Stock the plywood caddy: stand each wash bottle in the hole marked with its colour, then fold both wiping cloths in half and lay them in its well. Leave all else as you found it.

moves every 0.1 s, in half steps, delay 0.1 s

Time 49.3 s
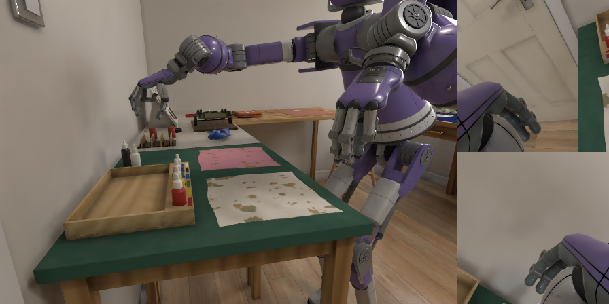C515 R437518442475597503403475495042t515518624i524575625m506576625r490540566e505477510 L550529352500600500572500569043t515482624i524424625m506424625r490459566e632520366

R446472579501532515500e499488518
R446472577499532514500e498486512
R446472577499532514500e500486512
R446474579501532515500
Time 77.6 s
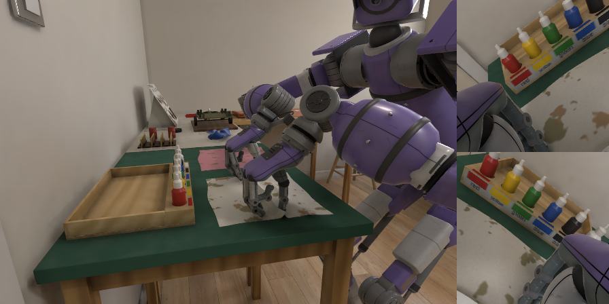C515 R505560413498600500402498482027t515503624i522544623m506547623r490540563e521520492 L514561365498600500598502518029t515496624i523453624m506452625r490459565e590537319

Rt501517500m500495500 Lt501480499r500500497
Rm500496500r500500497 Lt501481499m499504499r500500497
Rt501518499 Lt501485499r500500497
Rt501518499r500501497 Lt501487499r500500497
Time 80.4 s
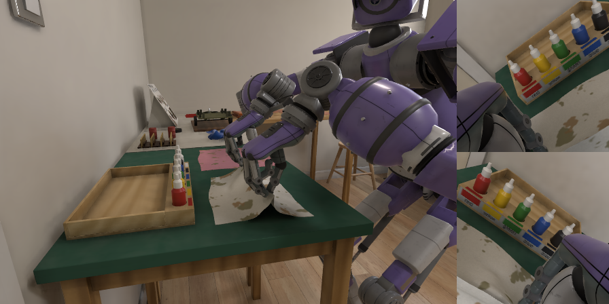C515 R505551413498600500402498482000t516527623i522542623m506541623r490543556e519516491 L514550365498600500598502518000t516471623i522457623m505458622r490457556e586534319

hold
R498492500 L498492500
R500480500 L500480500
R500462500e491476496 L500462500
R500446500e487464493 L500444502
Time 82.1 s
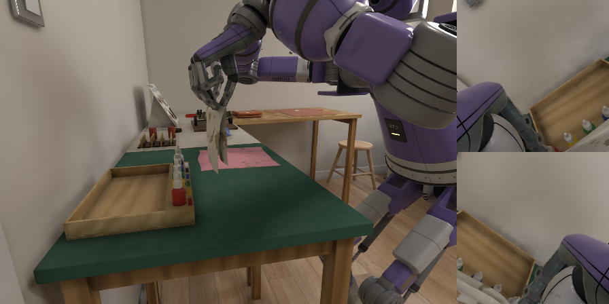C515 R483509420495600499402495482000t516527623i522542623m506541623r490543556e517488496 L491508373496600499598504518000t516471623i522457623m505458622r490457556e557499326

R500500500500500502500
hold
hold
hold
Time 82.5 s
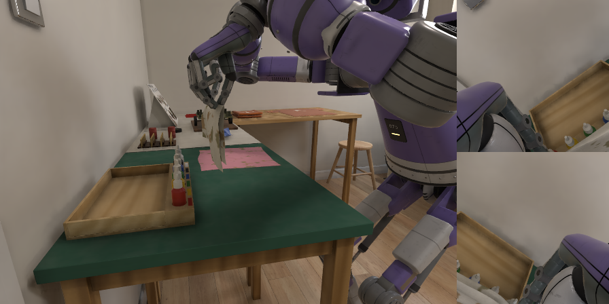C515 R482508420494600499402494482000t516527623i522542623m506541623r490543556e517488496 L490508373495600499598505518000t516471623i522457623m505458622r490457556e557499326

hold
hold
hold
hold
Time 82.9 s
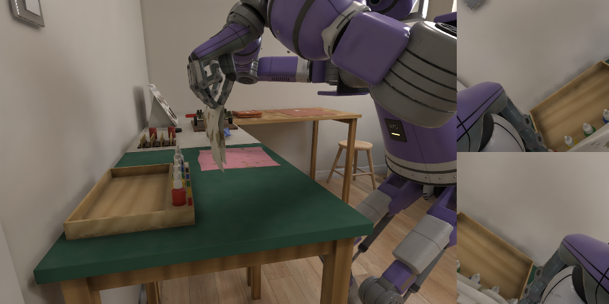C515 R482508420494600499402494482000t516527623i522542623m506541623r490543556e517488496 L491508373495600499598505518000t516471623i522457623m505458622r490457556e557499326

hold
hold
hold
hold
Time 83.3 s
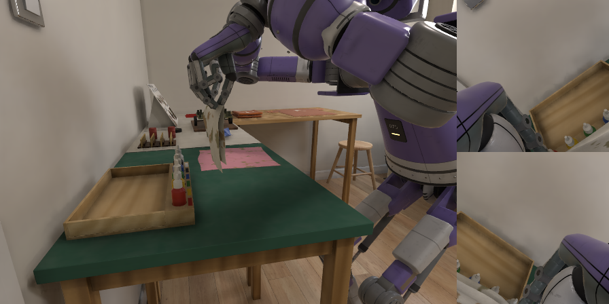C515 R482508420495600499402494482000t516527623i522542623m506541623r490543556e517488496 L491508373495600499598505518000t516471623i522457623m505458622r490457556e557499326

R492500498500500502500 L494500499500500502500
R485498495499500504500 L487498495499500506500
R473496493498500508500 L473496493498500510500
R461494490498500512500 L461494490498500512500
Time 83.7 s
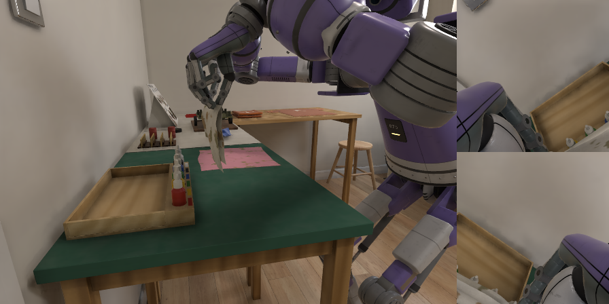C515 R480508420493600499402493482000t516527623i522542623m506541623r490543556e516488495 L488508373493600499598507518000t516471623i522457623m505458622r490457556e557499326

R445494489497500518500 L445492489497500516500
R434492485496500522500 L433492487496500522500
R430492484496500522500 L430492484495500524500
R432490485496500522500 L432492483497500524500
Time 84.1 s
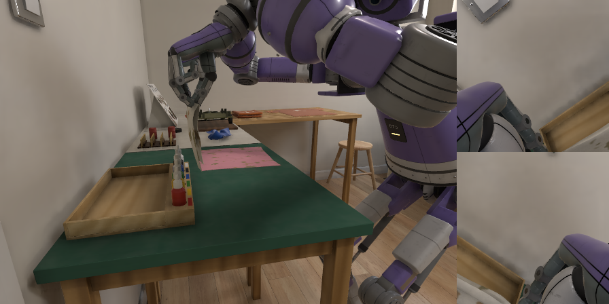C515 R468507417480598497404480483000t516527623i522543623m506541623r490543556e515489493 L476506370481598496596520517000t516471623i522457623m505458622r490457556e555500329

R441492487496500520500e498500491 L440492486498500520500
R453496491497500518500 L453496491497500516500
R467506494498500512500 L469508494498500512500
R479524494498500508500 L478524496498500508500
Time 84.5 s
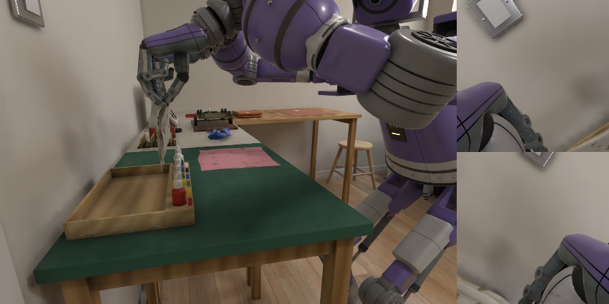C515 R456505415468595494407468483000t516527623i522543623m506541623r490543556e515490491 L464505367469595494593532517000t516471623i522457623m505458622r490457556e554501330

R489544496 L489544496e507522493
R496560499 L494560499e512530492
R498568502 L498568500e514534492
R498568500 L498568502
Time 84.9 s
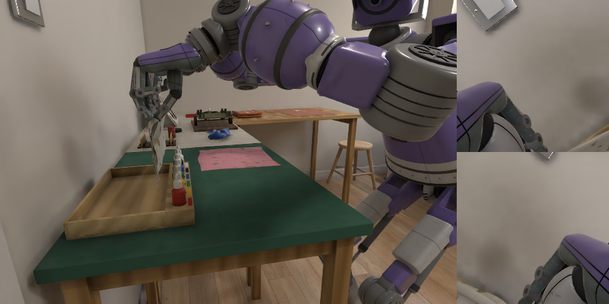C515 R453515414466594494408466483000t516527623i522543623m506541623r490543556e515496492 L462515367467594494593534517000t516471623i522457623m505458622r490457556e556506329

R496568499 L496568499
R494562499 L494562499
R484554499e502520498 L484554497
R474544495 L474544495
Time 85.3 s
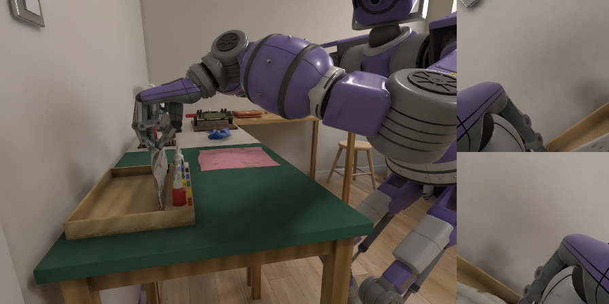C515 R452529414466594494408466483000t516527623i522543623m506541623r490543556e516502492 L461529367467594494593534517000t516471623i522457623m505458622r490457556e558513330

R465536493 L467536494
R463534493 L463534493
R460532494 L459532492
R458532494 L458532494
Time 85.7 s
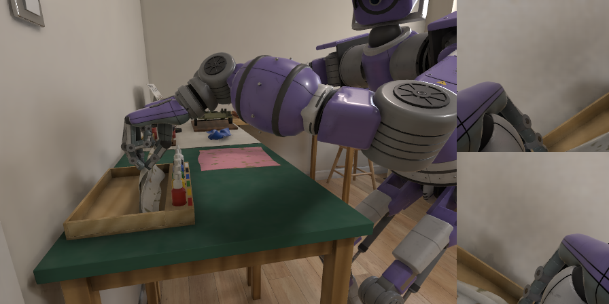C515 R445537412466594494407466484000t516527623i522543623m506541623r490543556e515505488 L453537365467594494593534517000t516471623i522457623m505458622r490457556e555515335

R461534492 L462534495
R463536493 L465536493500500502500
R465536493 L465536493
R467536494e497508475 L465536493
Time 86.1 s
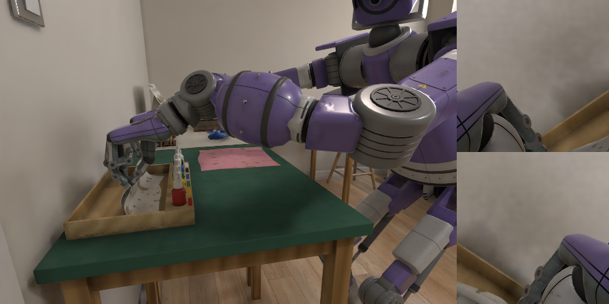C515 R437544411466594494407466484000t516527623i522543623m506541623r490543556e515508482 L445544364467594494593534517000t516471623i522457623m505458622r490457556e552516341

R466538495 L465538493
R467538494 L467538494
R467538494 L466536495
R469536494 L466536495
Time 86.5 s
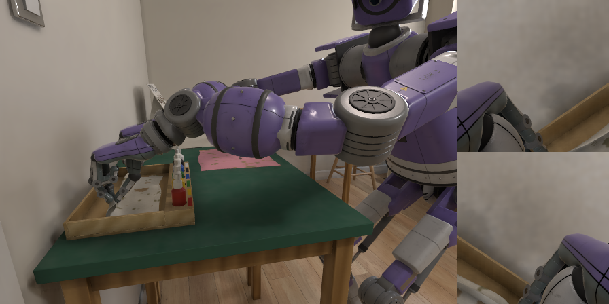C515 R429552409466594494407466484000t516527623i522543623m506541623r490543556e514511476 L438552363466594494593534517000t516471623i522457623m505458622r490457556e548516348

R474528495 L474528495
R484520497 L484520497
R492508498 L492508498
R498502500
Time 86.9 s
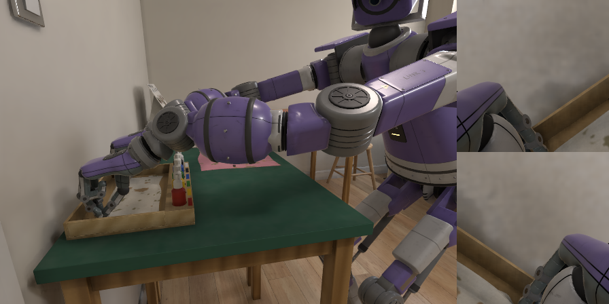C515 R425557409466594494408466484000t516527623i522543623m506542623r490543556e515512471 L433557362466594494592534517000t516471622i522457623m505458623r490457556e546515355

hold
hold
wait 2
Rt500501500i501505502m501506501r500499502 Lt500499500i501495501m501494501r500501502
Rt499500501i502515504m501518503r500499505 Lt500502501i503482504m501482503r500502506
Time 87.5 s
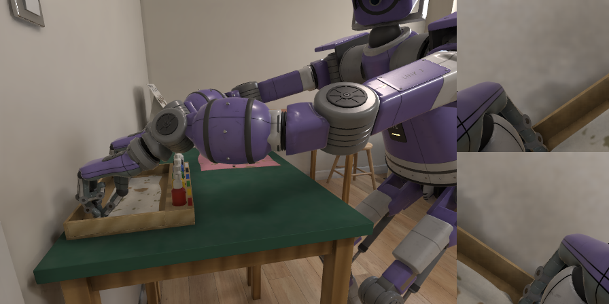C515 R425557409466594494408465484001t516527623i522544623m506543623r490543556e515512471 L433557362466594494592534517000t516470622i522456623m505457623r490457556e546515355

Rt499498502i502521503m500519502r500496507 Lt499504502i502480503m501476503r500502506
Rt499497501i501519501m500519501r500497507 Li501484501m500481501r500501506
Ri500513499r500500506 Li499489499m500490500r500501505
Rt499497500i500506499r500501503 Lt500502500m500494500
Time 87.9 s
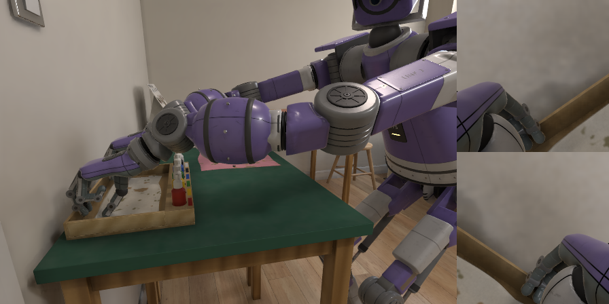C515 R425557409466594494408465484024t516527624i524566626m506566625r490539565e515512471 L433557362466594494592535517023t515473624i524435625m506435624r490460564e546515355

Rt499496501i500502500m500502500 Lt500502500m500494501r500500502
hold
Rt499496501 Lt500502500m500494502
Lm500493502
Rt499495501 Lt500502501
Lm501493503
Lm501492503
Rt499495500
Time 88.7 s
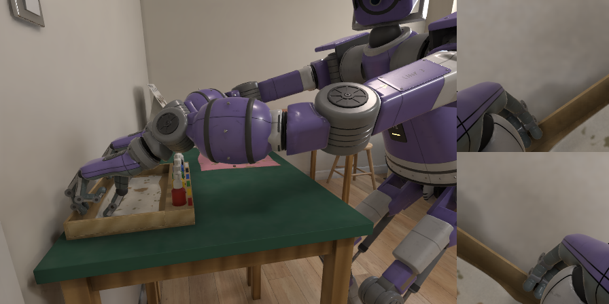C515 R425557409466594494408465484027t515526624i524568626m506568625r490540566e515512471 L433557362466594494592535517027t515474625i524431625m506433625r490460566e546515355

hold
Lt500502500m500492502
Lm500491502
Lm500491503
R500498500 L500496500
R502488500 L500488500m501490503
R504472501 L502472500e501484484
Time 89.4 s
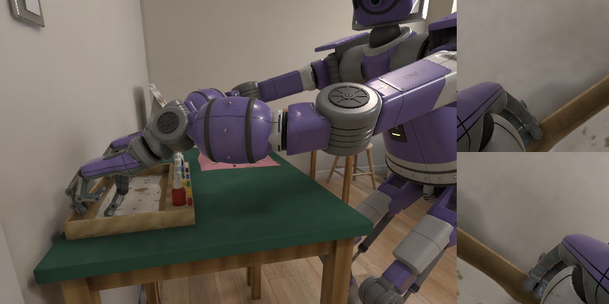C515 R425556409466594494408466484031t514522624i524568626m506568625r490540566e514512472 L433556362466594494592535517031t515476625i524431625m506430626r490460566e546515354

R506456501t500501500 L506458501t500499500
R512448502t501503500 L512448502m500500499
R520448504500500498500 L520450504500500498500m499506498
R531450506501500496500e496472530 L531448506501500496500m499507498
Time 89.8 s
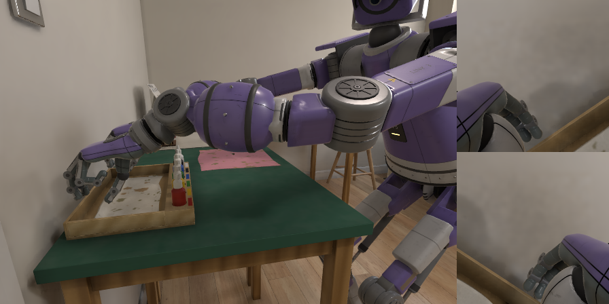C515 R427546409466594494407466484029t515524624i524568626m506568625r490540566e514508475 L436546362466594494592534517031t515475625i524431625m507427626r490460566e547512348

R545448509501500494500t500498500i500503500m500503500e499470538 L547448509501500494500t500503500i500496500m500501499
R563446512502500492500t500492500i500509500m500509500e501472545 L565446511502500492500t500509500i500491501m500493500
R576442517502500490500t500487500i500514500m500514500e505476548 L575442515502500490500t500514500i500486500m500487500
R582446528502500490500t500488500m500512500e509474557 L583446526502502488500
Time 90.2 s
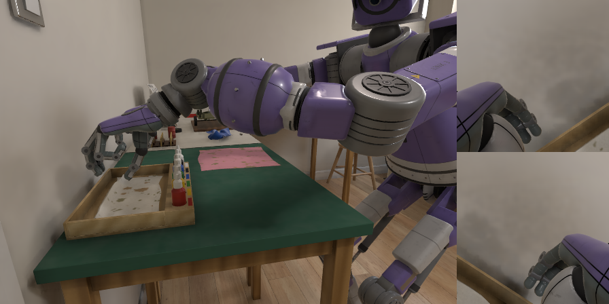C515 R440535412471595495406470483044t515517625i524577626m506577625r490540566e514502485 L449535364471595494594530517046t515483625i524422626m506423626r490460566e552511337

R582456540502500488500t500493500e513476560 L582456538502502488500
R576472558502500488500i500502500m500502500e521482571 L577472556502502488500
R572486571502500488500e528488577 L570486571502500488500
R563504584502502490500e537496583 L561502583502502490500
